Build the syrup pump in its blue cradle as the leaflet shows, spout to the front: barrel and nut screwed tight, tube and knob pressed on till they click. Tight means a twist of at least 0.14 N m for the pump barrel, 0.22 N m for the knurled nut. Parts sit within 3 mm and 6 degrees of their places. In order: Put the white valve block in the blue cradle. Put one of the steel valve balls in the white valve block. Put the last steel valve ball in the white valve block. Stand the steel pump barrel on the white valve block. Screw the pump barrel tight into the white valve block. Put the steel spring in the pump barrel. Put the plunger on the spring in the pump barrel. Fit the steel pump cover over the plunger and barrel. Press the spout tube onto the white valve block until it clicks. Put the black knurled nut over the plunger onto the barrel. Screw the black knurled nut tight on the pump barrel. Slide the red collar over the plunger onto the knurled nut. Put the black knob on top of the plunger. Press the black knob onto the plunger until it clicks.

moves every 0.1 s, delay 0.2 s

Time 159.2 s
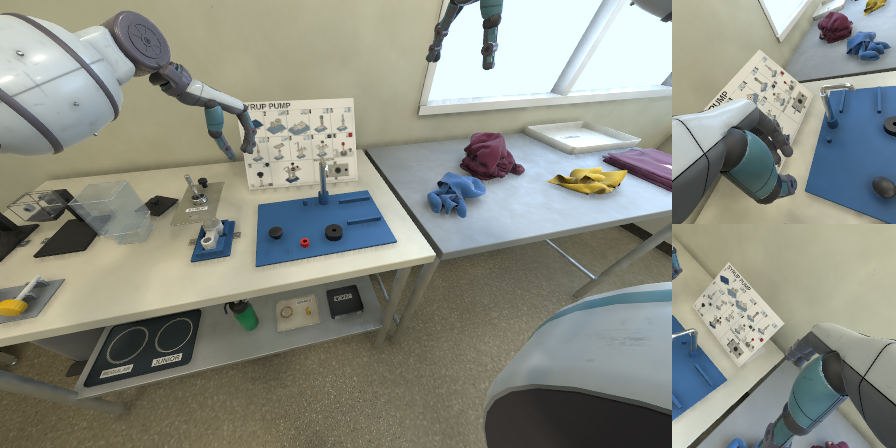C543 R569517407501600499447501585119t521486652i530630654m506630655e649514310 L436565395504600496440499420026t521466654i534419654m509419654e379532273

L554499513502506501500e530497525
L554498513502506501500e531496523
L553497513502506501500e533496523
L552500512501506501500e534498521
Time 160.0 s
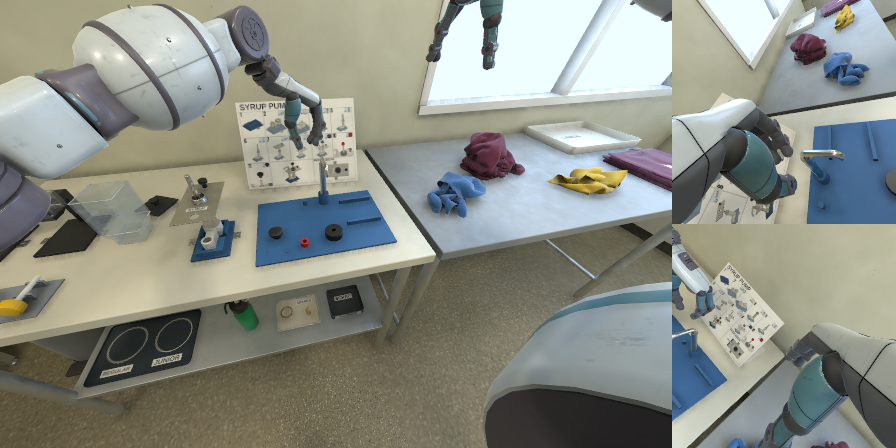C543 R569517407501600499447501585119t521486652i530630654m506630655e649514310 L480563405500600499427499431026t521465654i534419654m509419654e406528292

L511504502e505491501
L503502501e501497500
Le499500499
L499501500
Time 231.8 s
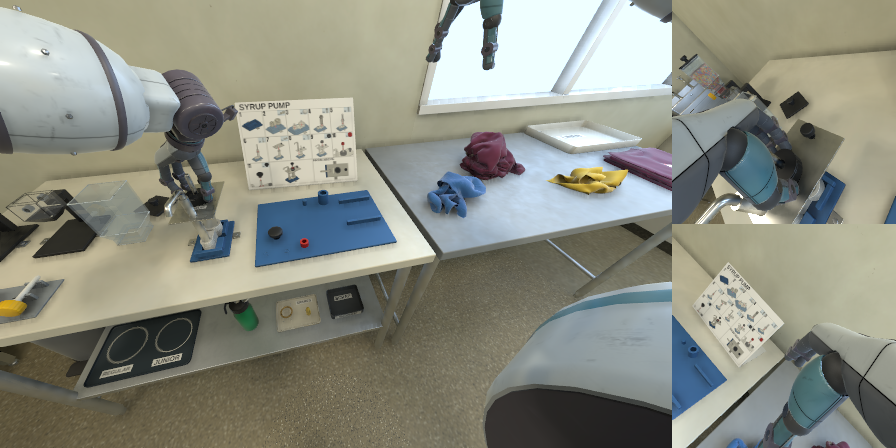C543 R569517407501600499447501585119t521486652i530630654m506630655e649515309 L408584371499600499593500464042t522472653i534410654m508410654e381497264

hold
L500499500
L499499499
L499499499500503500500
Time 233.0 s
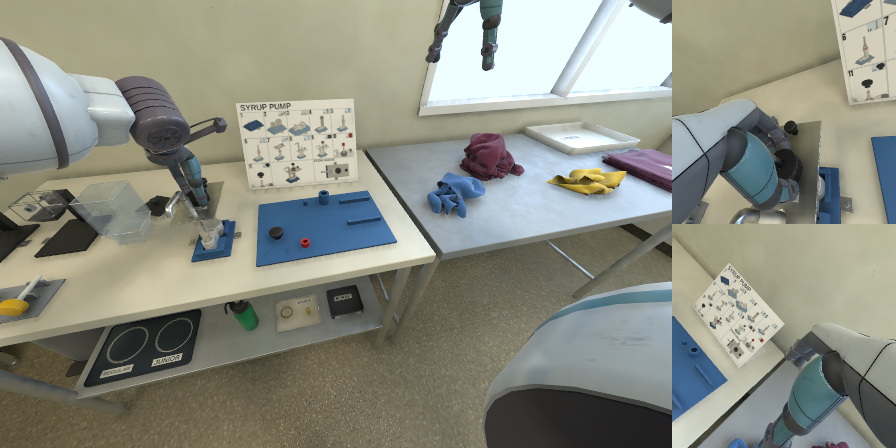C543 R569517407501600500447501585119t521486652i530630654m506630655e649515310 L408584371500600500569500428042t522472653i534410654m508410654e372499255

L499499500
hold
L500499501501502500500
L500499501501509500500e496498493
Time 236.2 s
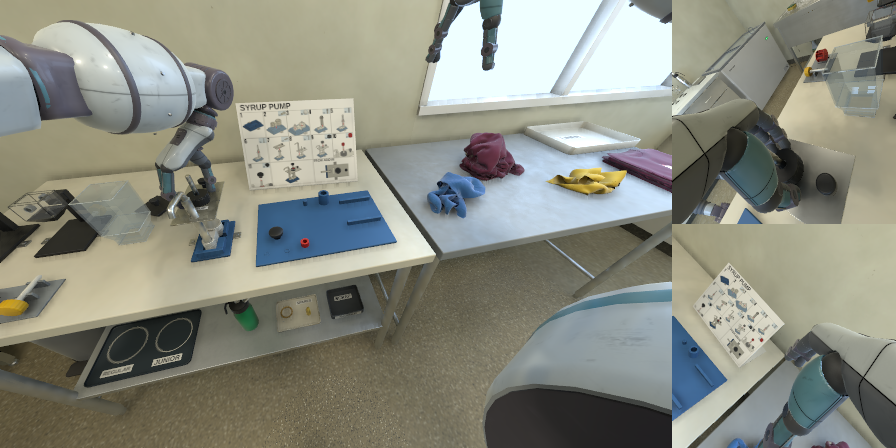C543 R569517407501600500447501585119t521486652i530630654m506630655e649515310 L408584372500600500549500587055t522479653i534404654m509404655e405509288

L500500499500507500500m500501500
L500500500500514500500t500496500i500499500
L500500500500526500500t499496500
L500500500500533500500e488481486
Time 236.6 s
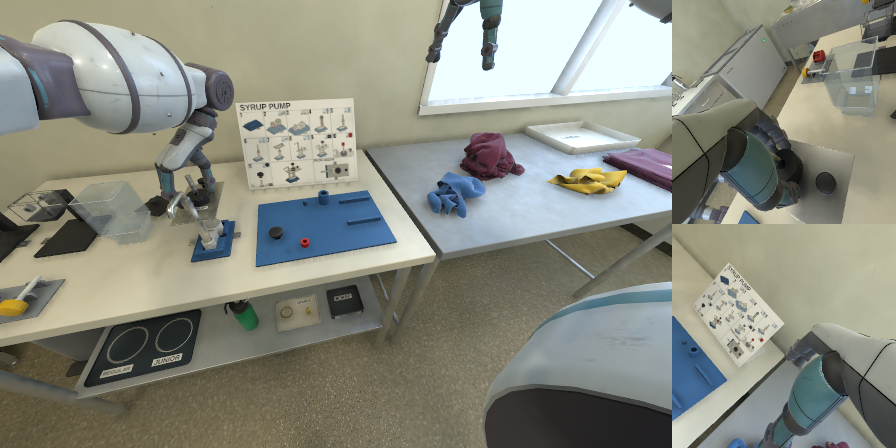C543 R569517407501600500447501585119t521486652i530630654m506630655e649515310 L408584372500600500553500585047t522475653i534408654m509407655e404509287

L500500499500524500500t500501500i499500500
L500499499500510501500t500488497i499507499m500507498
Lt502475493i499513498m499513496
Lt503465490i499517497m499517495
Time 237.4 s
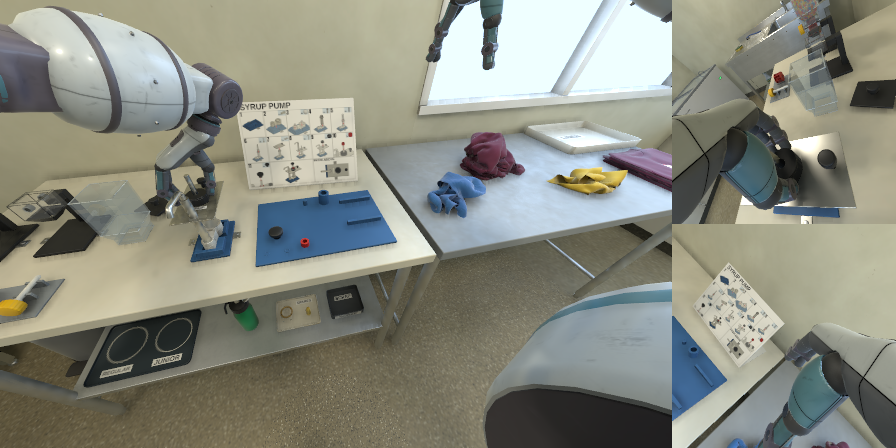C543 R569517407501600499447501585119t521486652i530630654m506630655e649514309 L408584372499600500582501558042t521471653i534408654m509408654e401502283

Li498516496
hold
hold
L499498500500519499500
L499498499500536499500e482481480
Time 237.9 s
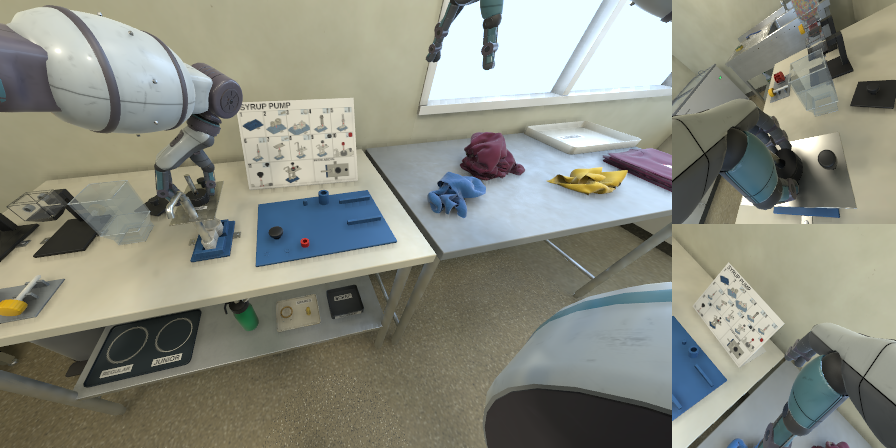C543 R569517407501600499447501585119t521486652i530630654m506630655e649514309 L408584371499600500581501558042t521471653i534409654m509409654e400502282

L500498498500528500500
L500498498501511500500
L500499500
hold
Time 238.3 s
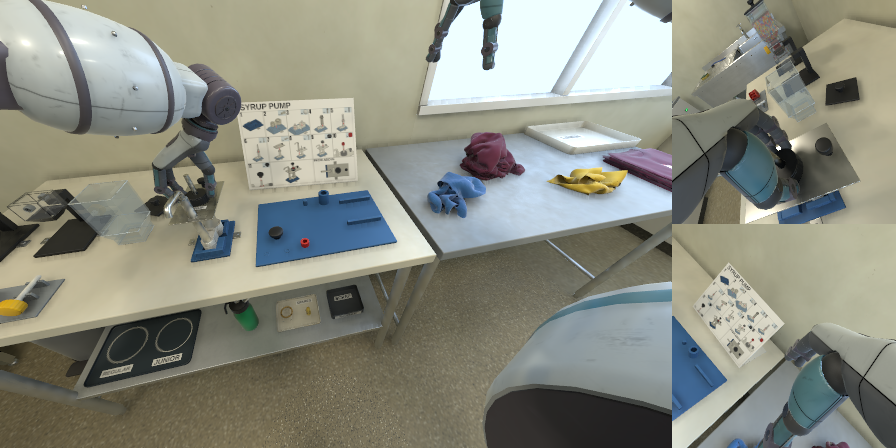C543 R569517407501600500447501585119t521486652i530630654m506630655e649515310 L408584371500600499596500528042t523471653i534409654m509409654e396498278

hold
hold
L499499500500520501500
L499499500500536501500e479488477
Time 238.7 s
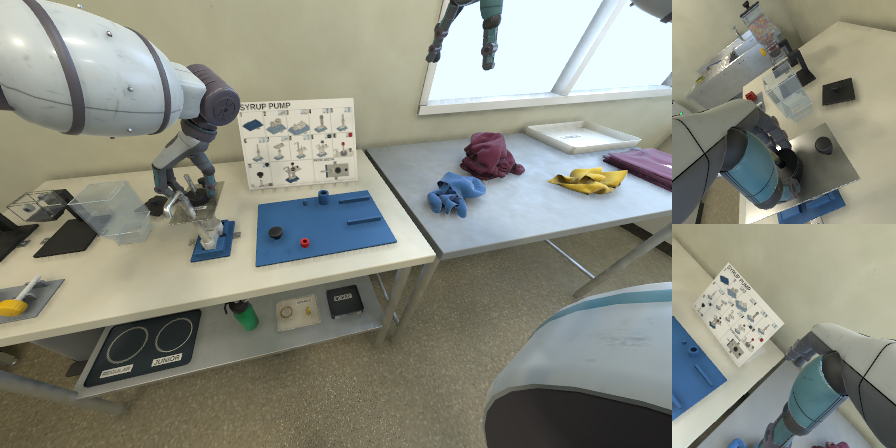C543 R569517407501600499447501585119t521486652i530630654m506630655e649515309 L408584371500600500596500527042t523471653i534409654m509409654e395497276

L499499498500529500500
L499499499
Lt495466489m500513495
hold
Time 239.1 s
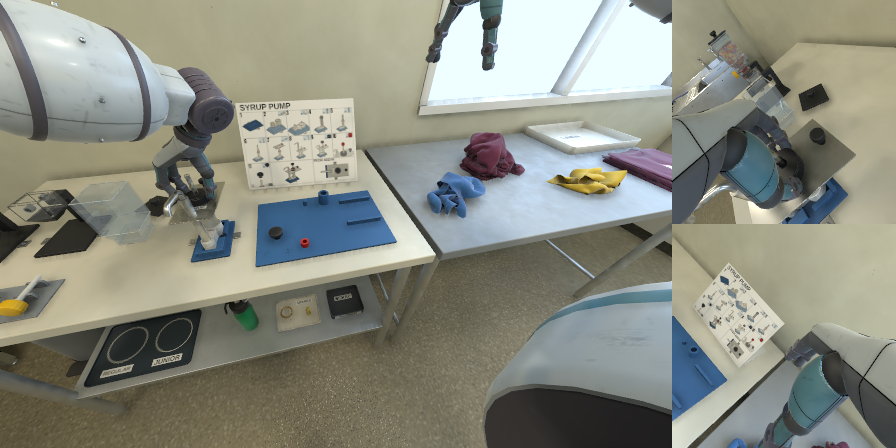C543 R569517407501600500447501585119t521486652i530630654m506630655e649515310 L408584371500600500600500494041t528471653i534409654m508411654e389495271

Lt493466489m501513496
L500499500500502501500
L500499500500506501500t493465488i498518496m501514495
L500499500500510500500
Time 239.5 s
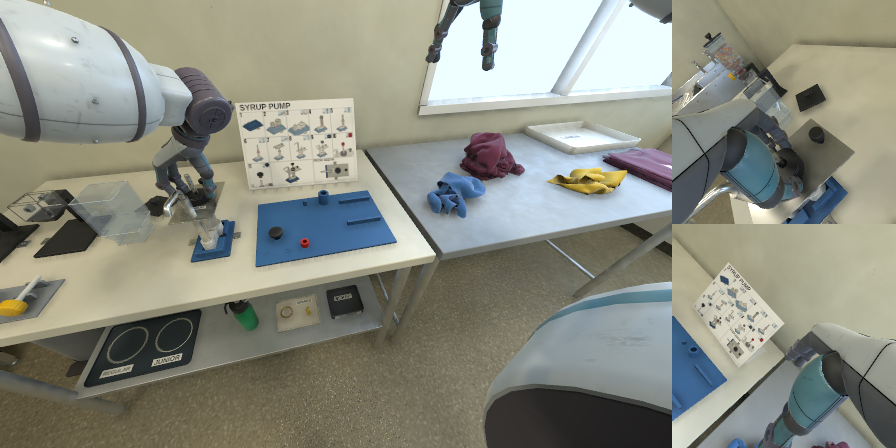C543 R569517407501600499447501585119t521486652i530630654m506630655e649515310 L408584371500600500600500493041t528471653i534409654m508411654e389495270

L499499500500512500500
L499499500500512500500t492465488
hold
L499499500501504500500t490465488
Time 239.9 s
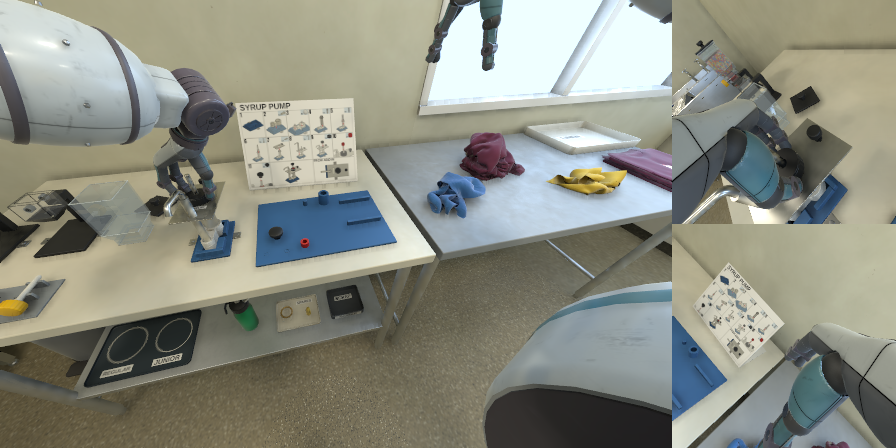C543 R569517407501600499447501585119t521486652i530630654m506630655e649515310 L408584371500600499599500484041t528471653i534409654m508411654e387494269

hold
hold
Lt495474493i499513498m501511497
Lt497491498i500505499m501504499
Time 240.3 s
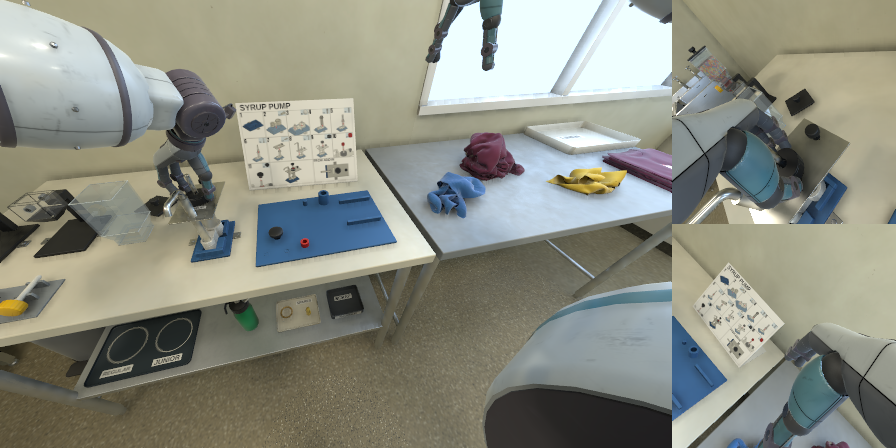C543 R569517407501600500447501585119t521486652i530630654m506630655e649515310 L408584371500600500598500479041t528471653i534408654m508411654e385494267

Lt500501500i500499500m500499500
hold
Lt499500500m500499500
Lt499499500i500499500m500499500
Lt499501500i500497500m500497500
Lt497506500i500495500m500494500
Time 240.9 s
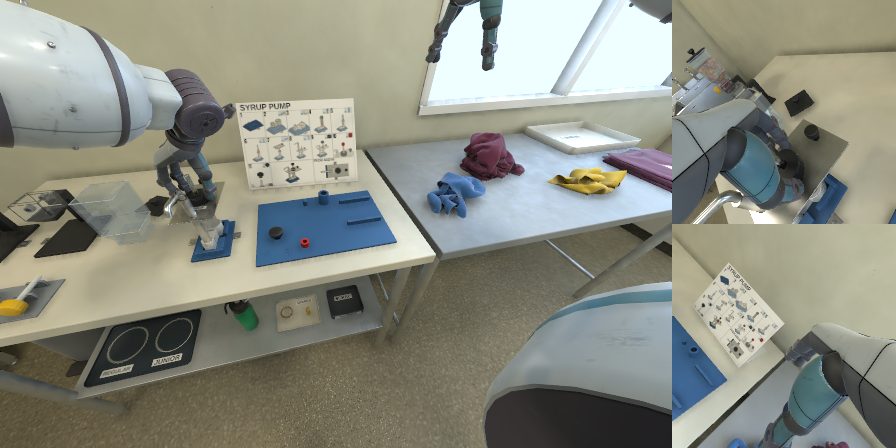C543 R569517407501600500447501585119t521486652i530630654m506630655e649515310 L408584371500600500597500477046t528474653i534408654m507409654e385494267

Lt495506499m501494500
L500500500t494505499i500498500m501498500
Lt496501500i500501500
Lm501501500
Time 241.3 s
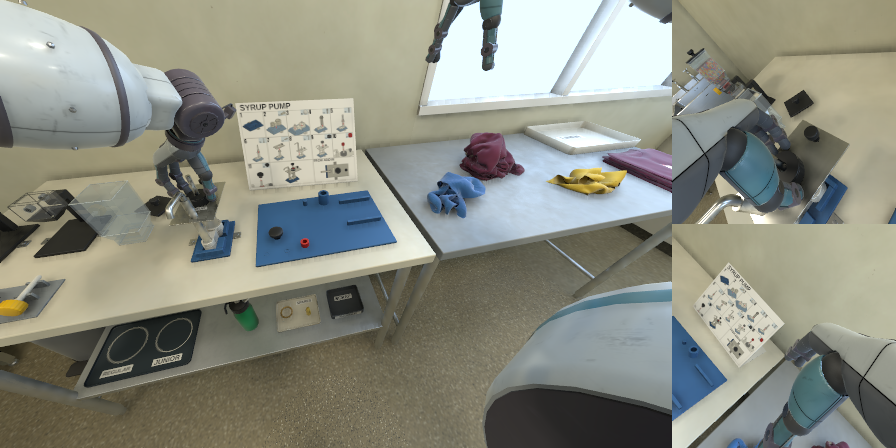C543 R569517407501600500447501585119t521486652i530630654m506630655e649515310 L408584371500600500597500477056t524480653i534403654m508403654e385494267

hold
Lt500499500
L500497500
L500488500e503492498
L500476500e504485495
L501465500
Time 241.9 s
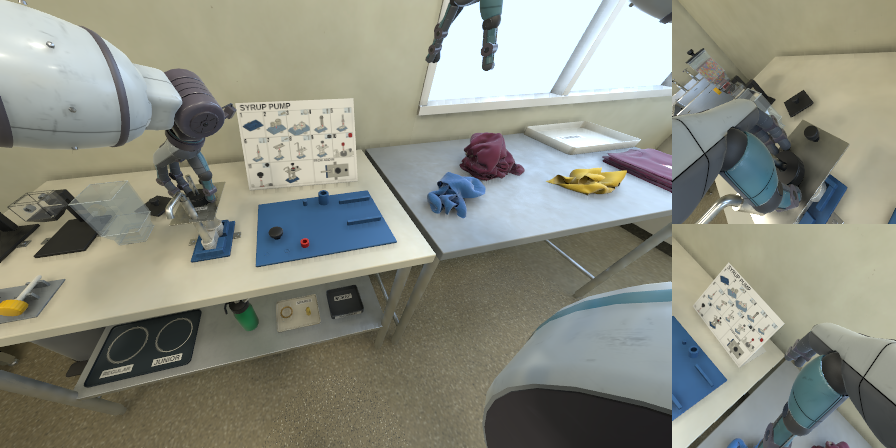C543 R569517407501600499447501585119t521486652i530630654m506630655e649515310 L408584371500600500597500477055t522480653i534404654m509404654e385494267

L502458499
L506455499e507479493
L514456497e511477495
L531469495e515481501
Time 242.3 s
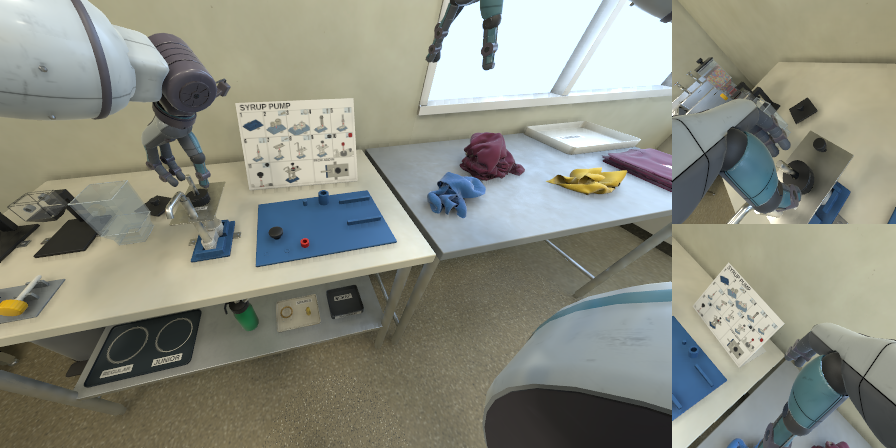C543 R569517407501600500447501585119t521486652i530630654m506630655e649515310 L408570371500600500597500477055t522480653i534404654m509404654e386487264

L545486492e516490508
L552498491e512506515
L552503491e512509517
L551508491
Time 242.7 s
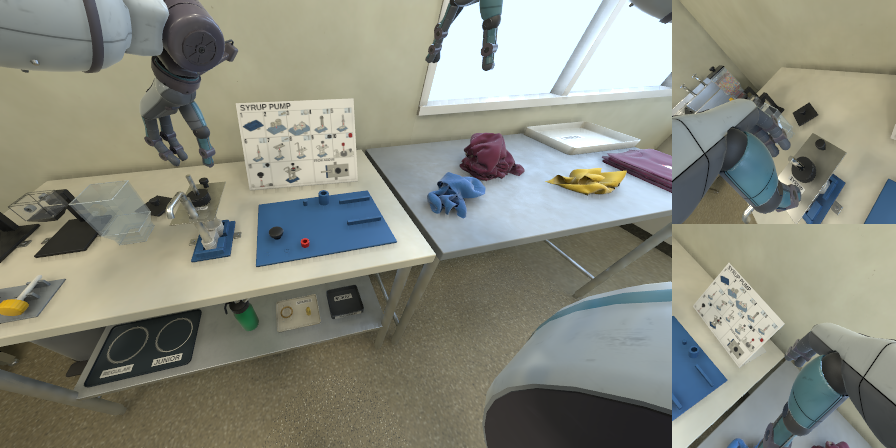C543 R569517407501600500447501585119t521486652i530630654m506630655e649515310 L420557369500600501597500477055t522480653i534404654m509404654e392480264

L551509490
L551514490
L550517491e525503520
L547523492499499500500e525505520
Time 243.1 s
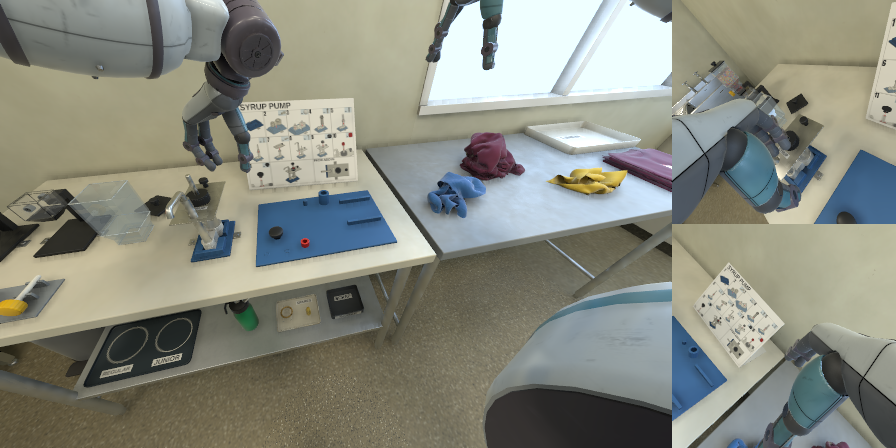C543 R569517407501600499447501585119t521486652i530630654m506630655e649514310 L444560364500600501597501477055t522480653i534404654m509404654e401482273

L544528492e525509521
L539534493e522514521
L534538494e519517520
L527544495e509532521
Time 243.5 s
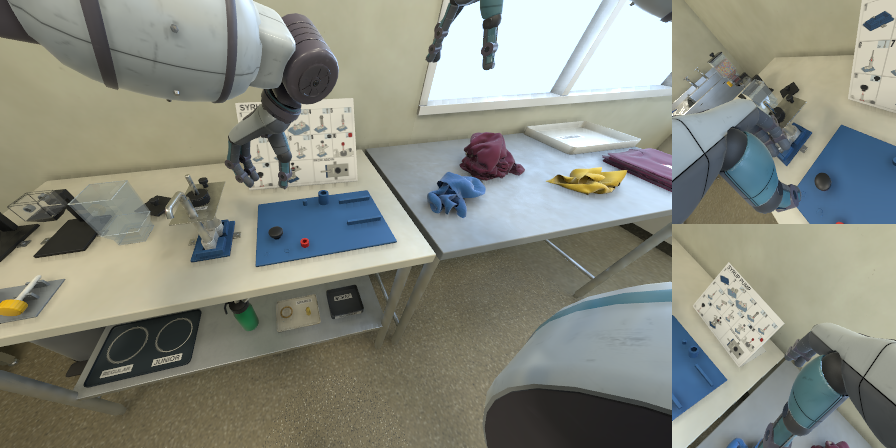C543 R569517407501600499447501585119t521486652i530630654m506630655e649514310 L462568361499600500597501478055t522480653i534404654m509404654e409484279

L521546496e498552522
L513545497e491564520
L508540499e491561515
L504533499e491552509
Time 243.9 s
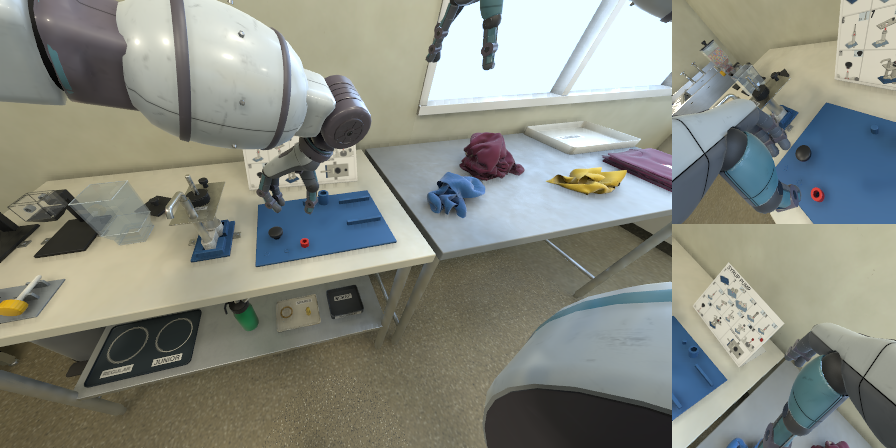C543 R569517407501600500447501585119t521486652i530630654m506630655e649514310 L474586359499600500597501478055t522480653i534404654m509404654e413498289

Re500501500 L502526499e493541505
L501515499e495525502
Le498507500
hold
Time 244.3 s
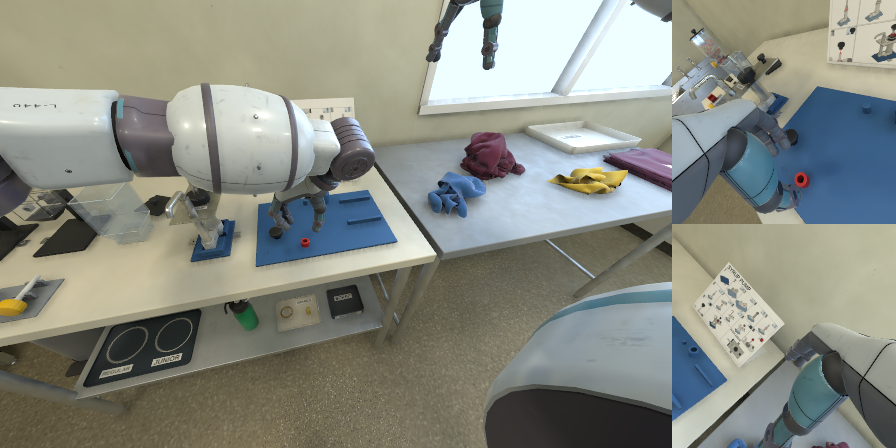C543 R569517407501600499447501585119t521486652i530630654m506630655e649514310 L476600358500600500597500478055t522480653i534404654m509404654e410520293

hold
hold
hold
hold
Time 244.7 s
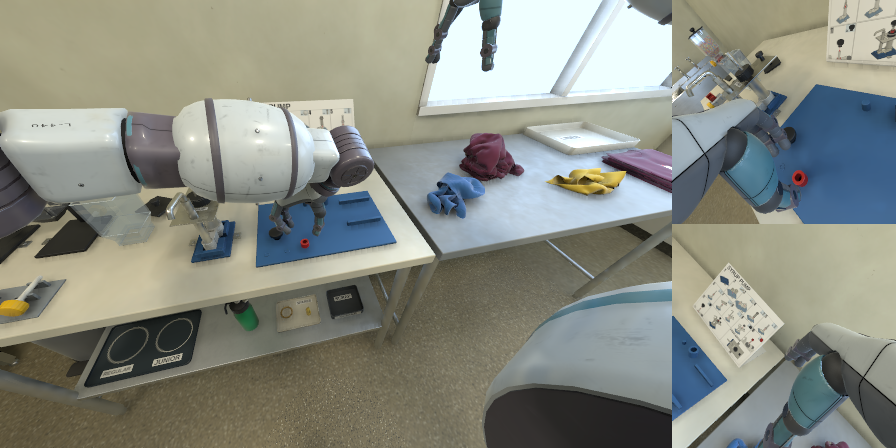C543 R569518407501600500447501585119t521486652i530630654m506630655e649515310 L476602358500600500597500478055t522480653i534404654m509404654e410523293

L500500501
hold
hold
hold
L501509500t500497500i500503500m500503500
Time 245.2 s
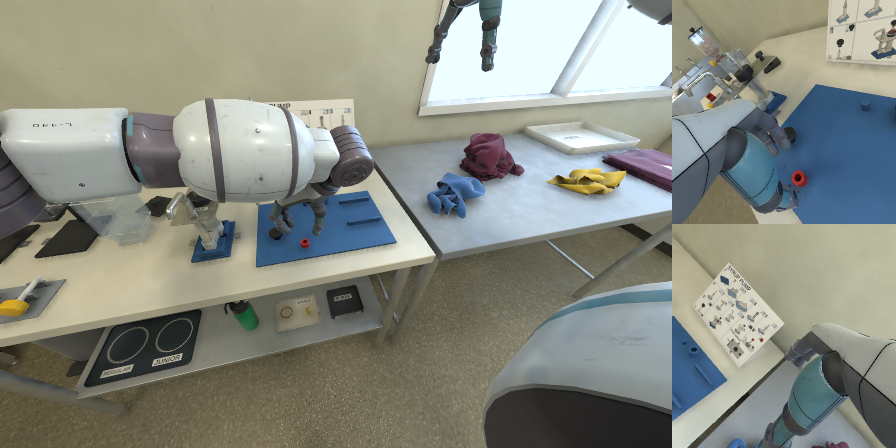C543 R569518407501600500447501585119t521486652i530630654m506630655e649515310 L476602359500600500597500478055t522480653i534404654m509404654e410523293

L502517500t500493500i500507500m500507500e499519502
L501522500t500490500i500510500m500510500e498525502
L500522500t500489500i500511500m500511500e497527501
L500517500t500493499i499503500m500503499
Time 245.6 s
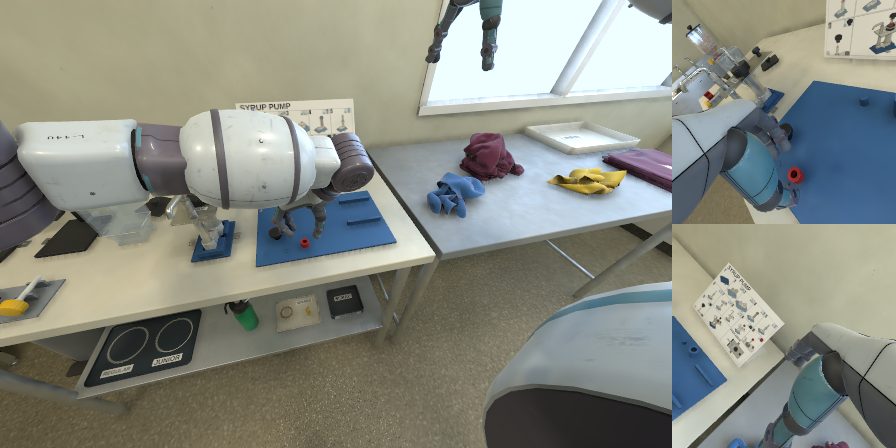C543 R569517407501600499447501585119t521486652i530630654m506630655e649515310 L477608358500600500597500478043t522474653i534411654m509410654e410528294

L500513500t499502500m500501500
L500507500t499501500i500502500m500502500
Lt499500500i500501500m500500501
Lt501484497i500508499m500506498
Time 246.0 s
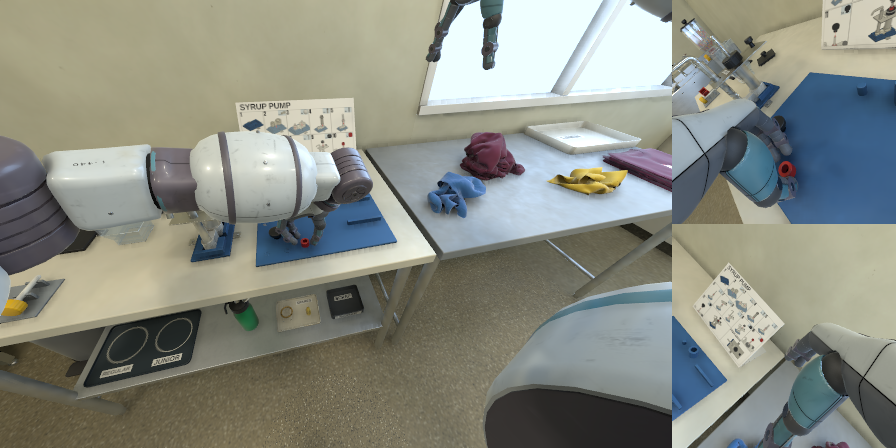C543 R569517407501600500447501585119t521486652i530630654m506630655e649514310 L477613358500600500597500478035t522469653i533414654m509415654e410534294

Lt500499500i500501500m500501500
Lt500499500i500502500m500503500
Lt500501501i500503500m500503501
Lt500498501
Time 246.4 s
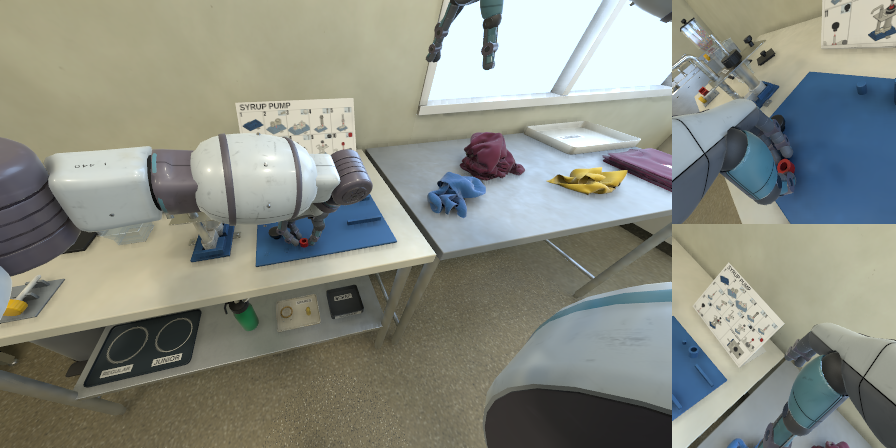C543 R569517407501600500447501585119t521486652i530630654m506630655e649514310 L477613358500600500597500478024t522463652i533419654m509418654e410534294

Li500504500m500505500
Lt500497500i500503500m500505500
Lt500495500i500503500m500505500
Lt500495500i500504500m500505500
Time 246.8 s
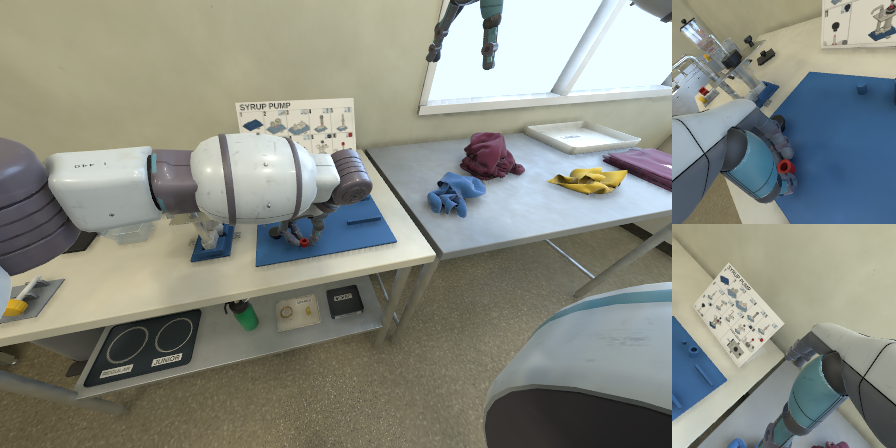C543 R569517407501600500447501585119t521486652i530630654m506630655e649515310 L477613358500600500597500478020t521463653i533423654m509423654e410534294

Lt500501500m500499500
L500500500500500499500t500498499i500499500m500501499
Lt500494498i500500499m500503498
Lt501491498m500504499
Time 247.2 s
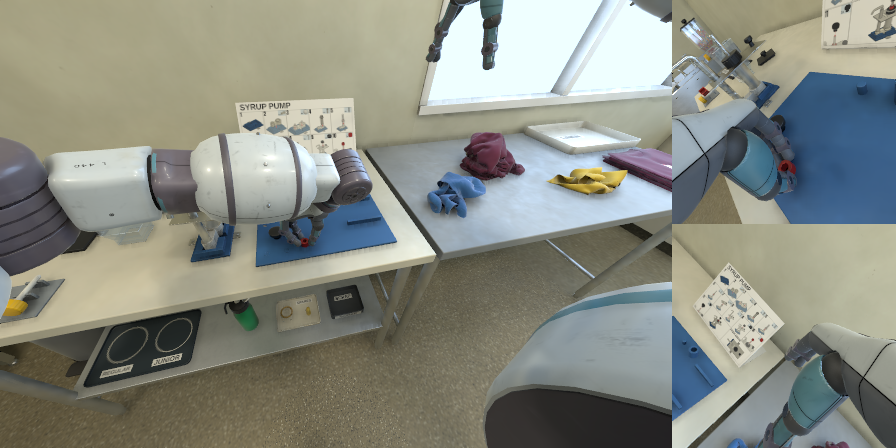C543 R569517407501600500447501585119t521486652i530630654m506630655e649514310 L477613358500600500597500478016t522462654i534426655m509425655e410534294

Li500502499
hold
Li499503499m499505498
Lt500494499
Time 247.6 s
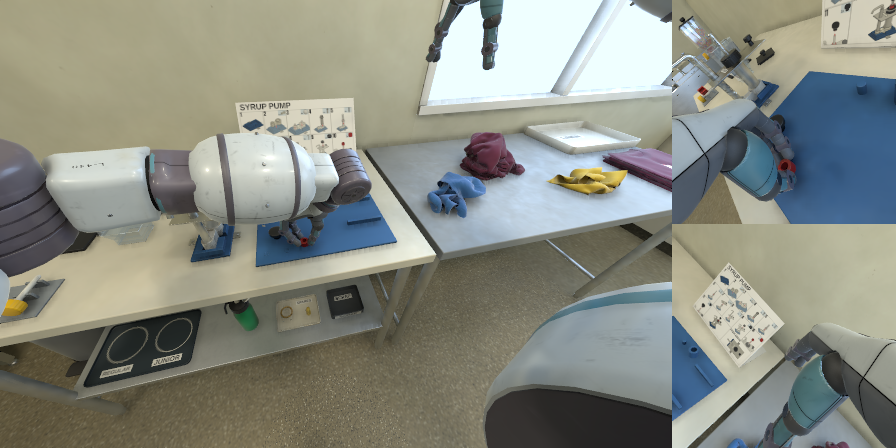C543 R569517407501600500447501585119t521486652i530630654m506630655e649515310 L477613358500600500597500478014t522459653i534424654m509425655e409534294

hold
hold
L500488500i500503500
L499475500e501476499
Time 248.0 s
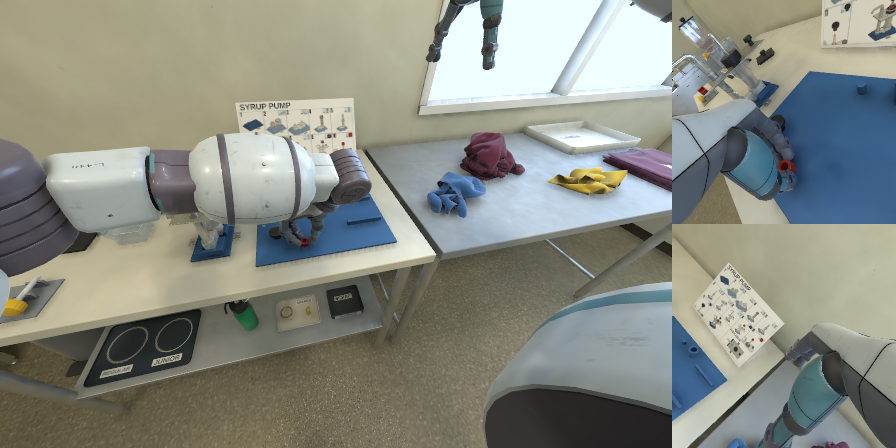C543 R569517407501600500447501585119t521486652i530630654m506630655e649514310 L477613358500600500597500478014t522460653i533425654m509426654e409534294

L497464500e503454497
Re500499500 L496459500e504443494
L492453501t499492498e501446490
L486452502i499503499e498446485
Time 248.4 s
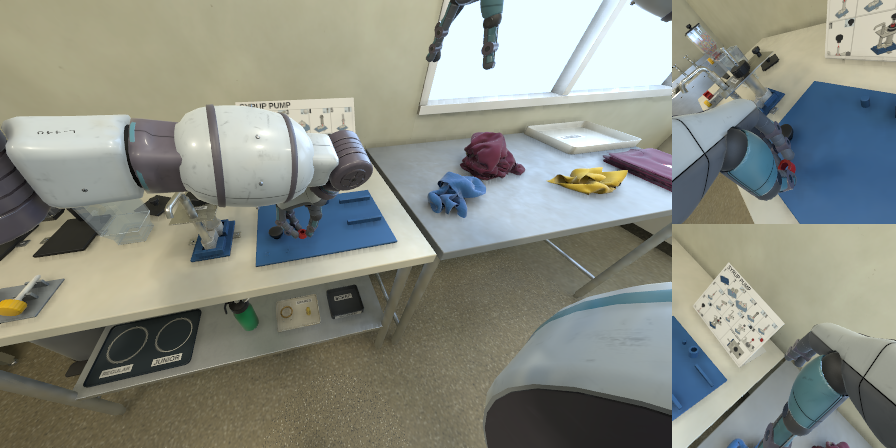C543 R569517407501600499447501585119t521486652i530630654m506630655e649514310 L476600359500600500597500478014t522460653i534425654m509426654e410518293

L480452504t500491497m500505498e494455483
L474453505t500490497i499504499m500506498e488465481
L469458505
L464461507
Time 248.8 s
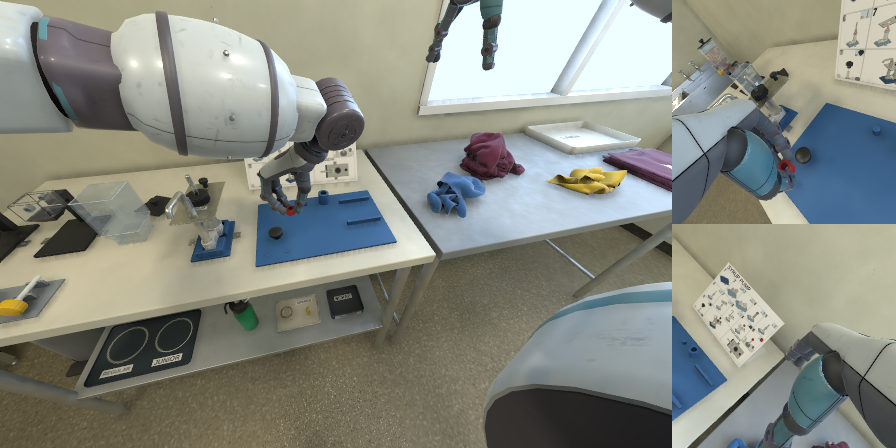C543 R569517407501600499447501585119t521486652i530630654m506630655e649514310 L469582360500600500597500478013t522459653i533425654m509426654e409503288

L459468508
L455472509
L453478509e479489479
L451481509
